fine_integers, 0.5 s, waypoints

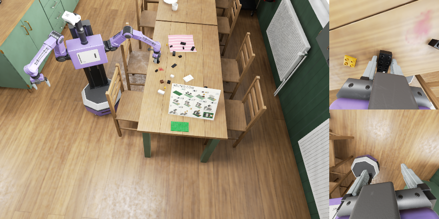R 399 -431 958, 0 0 -100, 0 -100 0, 94. L 226 670 768, 0 0 -100, 63 -78 0, 41. Base. Camera 1845 95 2431, -50 22 -84, 35 94 4
39855,-43075,95850,-31414,1,-4,9400,22567,67011,76804,-29597,-10519,19,4119,0,0,0

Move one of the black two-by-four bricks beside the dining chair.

39865,-43095,95840,-31414,2,-5,9400,22568,67019,79048,-29586,-10547,20,119,-1,0,-2
